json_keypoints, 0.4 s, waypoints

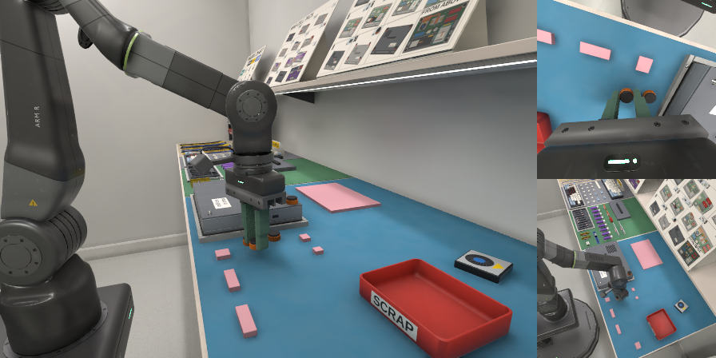R 429 -122 31, 0 0 -100, -36 93 0, 25. Base. Camera 322 -582 256, 27 93 -24, 96 -29 -3
{"arm": {"points": [428.8, -122.1, 150.5, 436.6, -143.1, 30.5, 420.5, -101.4, 30.5]}, "base": [0.0, 0.0, 0.000]}

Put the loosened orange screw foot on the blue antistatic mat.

{"arm": {"points": [428.9, -122.2, 136.5, 431.6, -142.1, 16.5, 425.5, -102.4, 16.5]}, "base": [-0.1, 0.0, 0.000]}
